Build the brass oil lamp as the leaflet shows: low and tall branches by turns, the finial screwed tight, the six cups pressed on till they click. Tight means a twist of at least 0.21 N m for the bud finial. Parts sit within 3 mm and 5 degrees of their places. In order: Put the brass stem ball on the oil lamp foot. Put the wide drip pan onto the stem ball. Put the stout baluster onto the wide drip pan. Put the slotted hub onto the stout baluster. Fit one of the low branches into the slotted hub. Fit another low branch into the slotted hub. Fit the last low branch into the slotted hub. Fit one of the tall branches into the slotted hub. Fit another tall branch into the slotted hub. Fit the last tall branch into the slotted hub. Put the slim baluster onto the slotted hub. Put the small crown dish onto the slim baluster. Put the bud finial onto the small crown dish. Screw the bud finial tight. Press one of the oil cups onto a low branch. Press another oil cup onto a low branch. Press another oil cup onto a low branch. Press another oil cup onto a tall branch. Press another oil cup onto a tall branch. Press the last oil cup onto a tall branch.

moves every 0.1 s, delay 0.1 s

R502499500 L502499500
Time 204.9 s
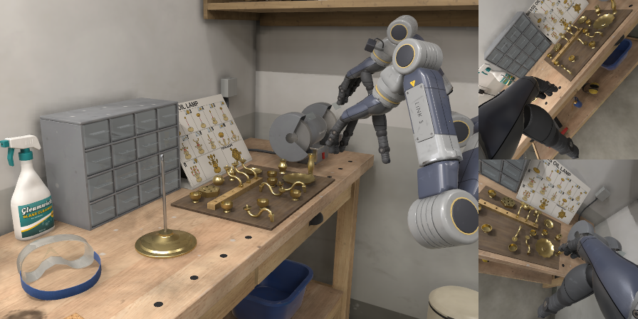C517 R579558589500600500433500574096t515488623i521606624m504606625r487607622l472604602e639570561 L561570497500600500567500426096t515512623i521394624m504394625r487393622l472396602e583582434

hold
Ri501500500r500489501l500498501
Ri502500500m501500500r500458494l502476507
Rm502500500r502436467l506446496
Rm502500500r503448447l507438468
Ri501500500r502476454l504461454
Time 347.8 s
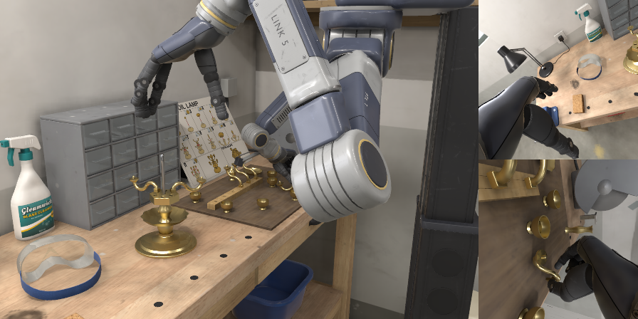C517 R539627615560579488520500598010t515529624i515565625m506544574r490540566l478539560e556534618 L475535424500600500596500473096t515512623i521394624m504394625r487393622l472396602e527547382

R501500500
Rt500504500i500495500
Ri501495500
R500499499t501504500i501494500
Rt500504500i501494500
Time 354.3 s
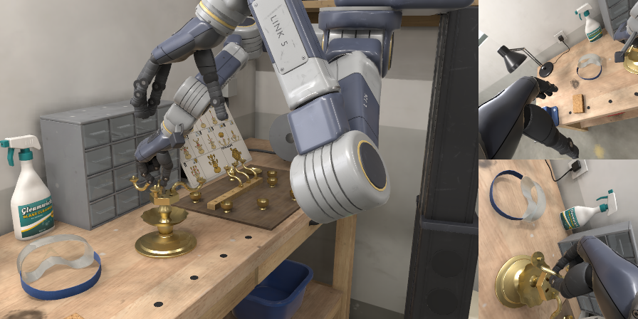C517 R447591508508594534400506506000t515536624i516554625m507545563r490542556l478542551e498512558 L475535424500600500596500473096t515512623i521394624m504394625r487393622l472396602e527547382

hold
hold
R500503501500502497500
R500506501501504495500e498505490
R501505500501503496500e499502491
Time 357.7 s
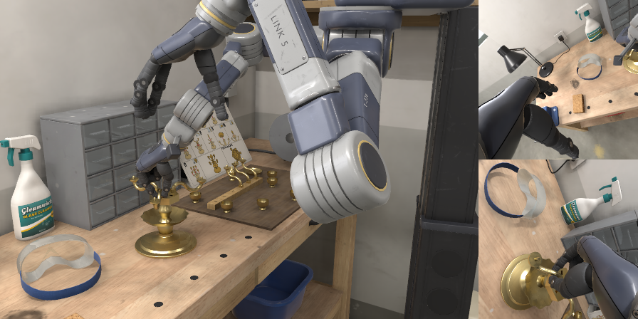C517 R447598508509595531401505513001t516535624i518557626m507545563r490543556l478542551e498515556 L475535424500600500596500473096t515512623i521394624m504394625r487393622l472396602e527547382

R501498500i500504500
R501493499i499505500m500499504r500499502l500499501
R500487497m500498507r500500504l501498505
R500482497i498502500m500498508r500499504l500499504
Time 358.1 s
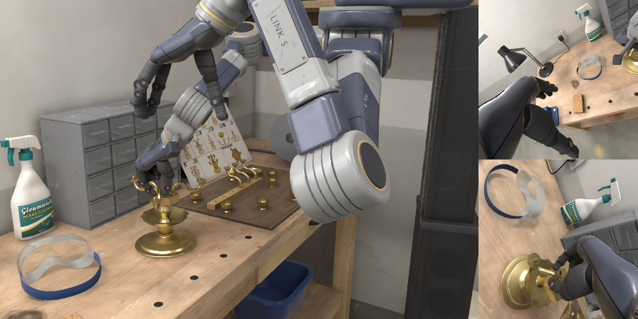C517 R447595508509595530401505513006t516532624i517562626m507544566r490542558l478541552e498514556 L475535424500600500596500473096t515512623i521394624m504394625r487393622l472396602e527547382

R500479497t500499501i499501500m500500506r500498506l500499503e500487498
R501482499i499500500m500501504r500498505l501498503
R501487500m500500502r500499504l501498503
R501493501i499500500m500500502
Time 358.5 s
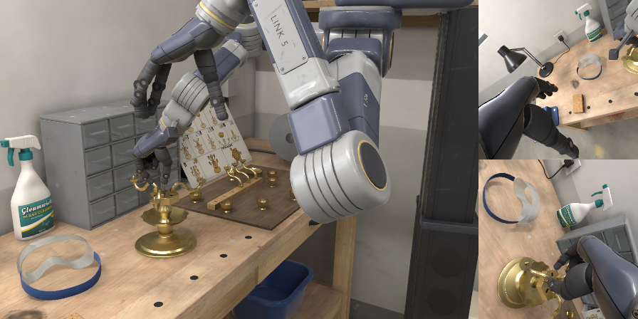C517 R447588507509595530401505513008t515531625i516563626m507543573r490540564l479538557e498510556 L475535424500600500596500473096t515512623i521394624m504394625r487393622l472396602e527547382

Rr500500502l500500502
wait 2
Rt500499500i500502500m499500501
Rt499490501i500513502m499501511
Rt499475502i503527502m498512533
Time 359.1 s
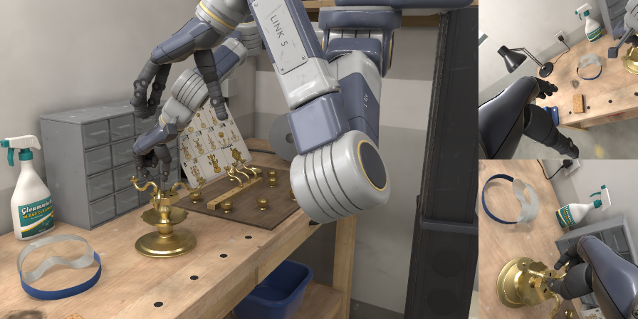C517 R447587507509595530401505513009t515530625i515564626m506543575r490540566l479538559e498510556 L475535424500600500596500473096t515512623i521394624m504394625r487393622l472396602e527547382

Rt500464500i505534500m498541548l500501501
Rt501467497i505528497m499554539
Ri506518496m502549519
Rm502529503
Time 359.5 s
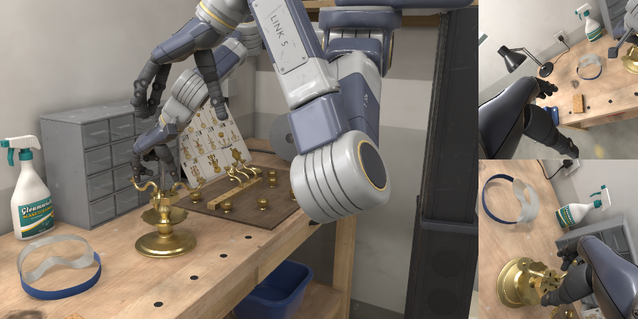C517 R447587507509595530401505513084t515494625i520600626m504586625r490540566l478539560e498510556 L475535424500600500596500473096t515512623i521394624m504394625r487393622l472396602e527547382

Rm502513499
hold
Ri501503499
hold
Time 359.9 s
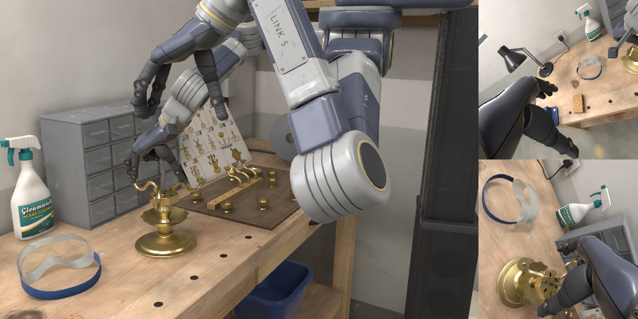C517 R447587507509595530401505513096t516488623i524604625m507606625r490540566l478539560e498510556 L475535424500600500596500473096t515512623i521394624m504394625r487393622l472396602e527547382

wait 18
R502498502t499502500i500499500m500499500
R503495507500498500500t499514501i500490501m500491500
R503491514500495500500t499516501i500488500m500488500
R504488526499490501500t500515501m500488500
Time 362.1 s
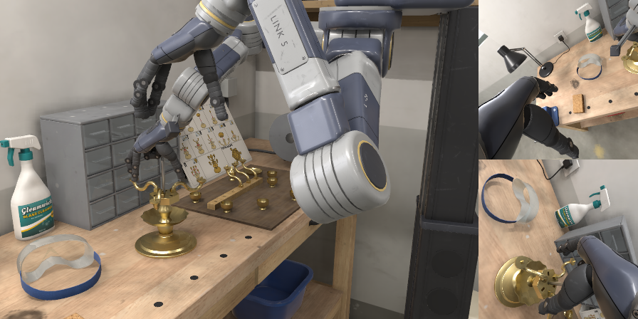C517 R447586509508595531401505510082t515499624i524595626m507599625r490540566l478539560e498508560 L475535424500600500596500473096t515512623i521394624m504394625r487393622l472396602e527547382

R506487538499485501500t500513500i500492499m500488500e515483549
R510489550498480501500t500514500i500488500m500488500e525480561
R514492557498476501500t500514500i500487500m500488500e536483568
R518498558498474500500t500512500i500488500m500488500e545488567
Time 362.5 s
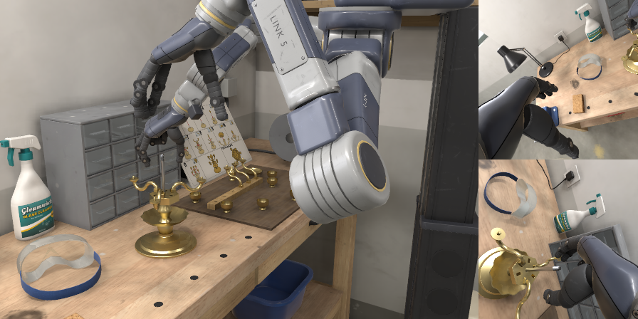C517 R450581530497595530402504480052t515516624i524582625m507584625r490540566l478539560e509500586 L475535424500600500596500473096t515512623i521394624m504394625r487393622l472396602e527547382

R519503556497474500500t500509500i500488500m500488500e550490558
R519506554497474500500t500508500i500488500m500488500e552489548
R520508552497474500500t500507500i500489500m500488500e548484534
R517508543498479500500t501502499i500499499m500498499e536485521
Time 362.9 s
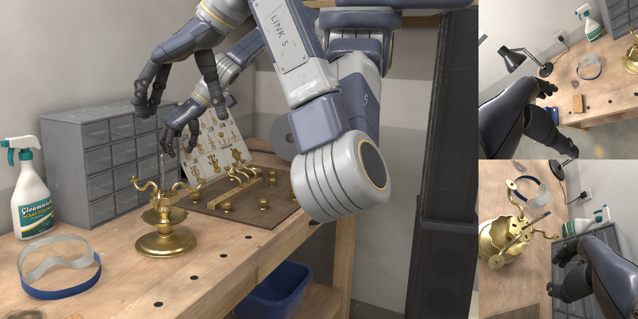C517 R457584553487596523418503443027t515526624i524568625m507569625r490540566l478539560e530494608 L475534424500600500596500473096t515512623i521394624m504394625r487393622l472396602e527547382

R513507533498485500500t500501500i500498500m500498500e527498516
R511507527499487500500t500502500i500498500m500498500e529517520
R512508528499487500500t501509498i499494499m500494499r500500498l501500498e537539525
R516510532499485499500t500501500i499500500m500499500r499500500l501500500e546560525
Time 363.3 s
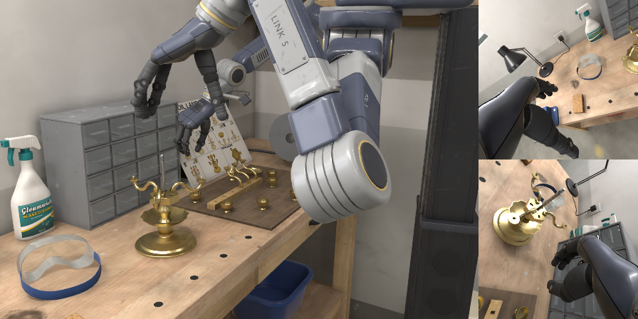C517 R462587567483597518431501427021t515529624i523564625m507566625r490540566l479539559e545501617 L475535424500600500596500473096t515512623i521394624m504394625r487393622l472396602e527547382

R519512537499483500500t500506498i500498499m500497499r500500499l500500499e549569517
R522514540499484500500t499497501i501502501m500501501r500500501l500500501e543558507
R526518544499489500500t500504499i500498500m500497499r500500499l500500499e537538501
R529522546500493500500t501508498i499496499m499495499r500500497l501500497e534526499
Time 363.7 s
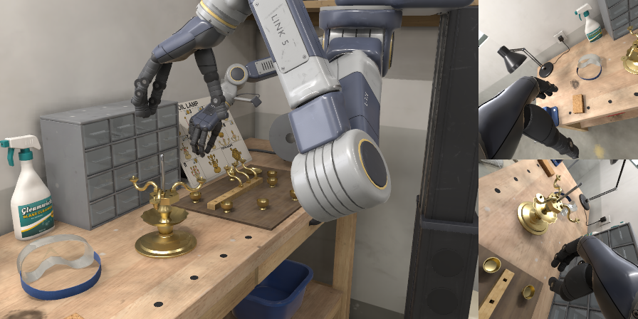C517 R471594584480597512448499415018t515532623i524564625m507564625r490540566l479539559e565525622 L475534424500600500596500473096t515512623i521394624m504394625r487393622l472396602e527547382

R530523546t500497501i500500501m500501500r500500501l500500501e531520497
R530523545i501502501e528519495
R529524545i501503501r500500502l500500502e522515495
R527523540m500501501e517513495
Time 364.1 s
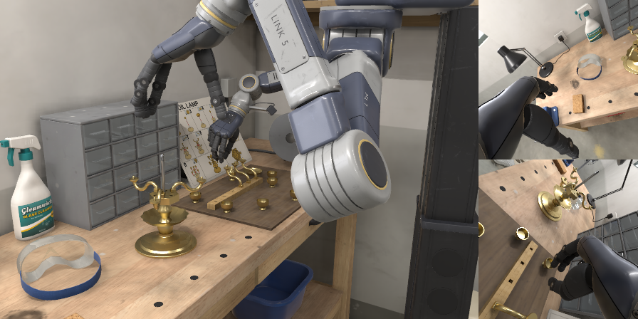C517 R483604605479597511450499413020t515530624i524564626m506565625r490540566l478539560e578534620 L475535424500600500596500473096t515512623i521394624m504394625r487393622l472396602e527547382

R522518532e512512495
R515514522e506507497
R508510512e501505498
R504506504e499504499
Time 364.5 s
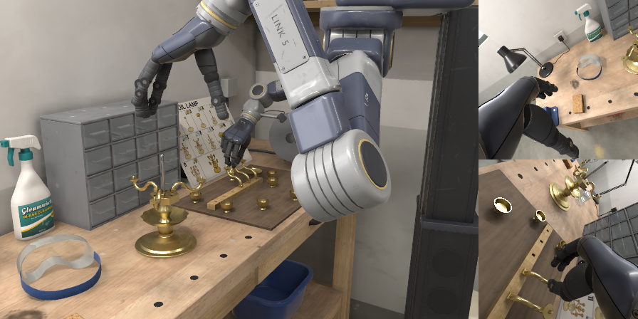C517 R490611615480597511450500413021t515529624i524565625m506565625r490540566l479539559e582538618 L475534424500600500596500473096t515512623i521394624m504394625r487393622l472396602e527547382

Re499501500
R501500499
hold
hold
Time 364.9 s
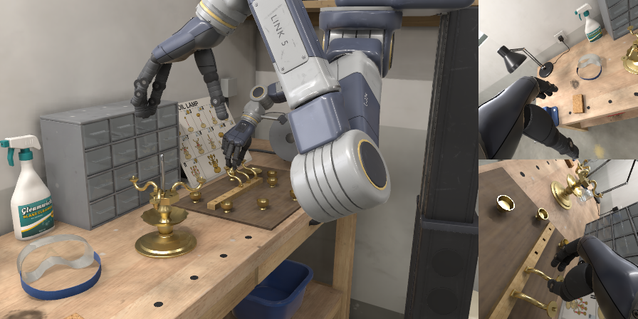C517 R490612616480597512450500413021t515529624i524565625m506565625r490540566l479539559e582538618 L475534424500600500596500473096t515512623i521394624m504394625r487393622l472396602e527547382

hold
hold
R500499499
hold
hold
R501500499
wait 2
R501505499
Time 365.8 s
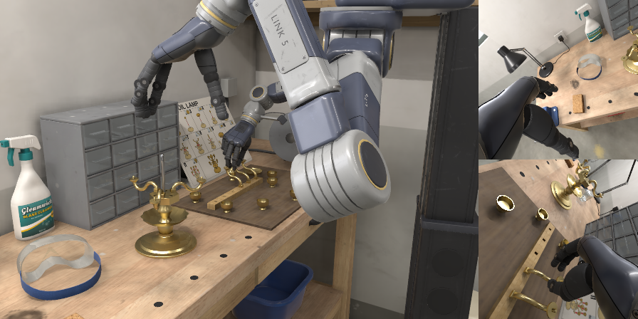C517 R490612615480597512450500413021t515529624i524565625m506565625r490540566l479539559e582538618 L475534424500600500596500473096t515512623i521394624m504394625r487393622l472396602e527547382

R500512499
R500516499499500500500
R501517499
R501515499
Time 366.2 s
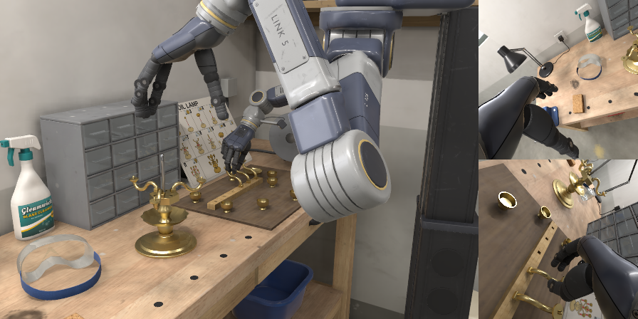C517 R490618615480597511450499413021t515529624i524565625m506565625r490540566l479539559e580543617 L475534424500600500596500473096t515512623i521394624m504394625r487393622l472396602e527547382

R501512500e496504498
R501507500
hold
hold
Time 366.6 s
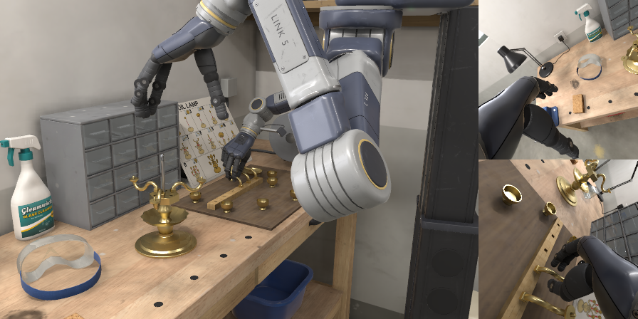C517 R490622615480597511450499413021t515529624i524565625m506565625r490540566l479539559e579544616 L475534424500600500596500473096t515512623i521394624m504394625r487393622l472396602e527547382

hold
R501499500t500506500i500495500m500495500
hold
R501499500i500495500m500495500
Rt500505500i500494500m500494500
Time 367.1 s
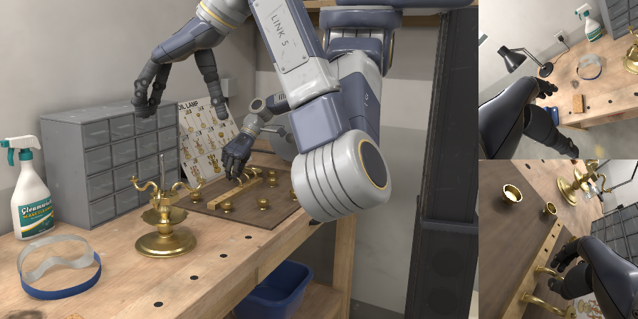C517 R490622615480597511450499413012t515534624i524561626m506561626r490540566l479539559e579544616 L475534424500600500596500473096t515512623i521394624m504394625r487393622l472396602e527547382

R501499500t500505500i500495500m500495500
Rt500501500i500494500m500494500
Rt500502499i500498499m500498499
Rt501507498i499497499m500497498r500500499l500500499
